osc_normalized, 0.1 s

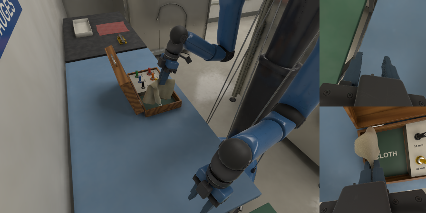R 373 -230 173, 33 -4 -94, -11 -99 0, 6. L 521 274 92, 34 3 -94, 9 -100 0, 42. Base. Camera 716 393 691, -34 -64 -69, -88 48 -1

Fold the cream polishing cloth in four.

[0.015, 0.117, 0.005, 0.000, 0.000, 0.000, 0.93, 0.000, 0.000, 0.000, 0.000, 0.000, 0.000, 0.11, 0.000, 0.000, 0.000]
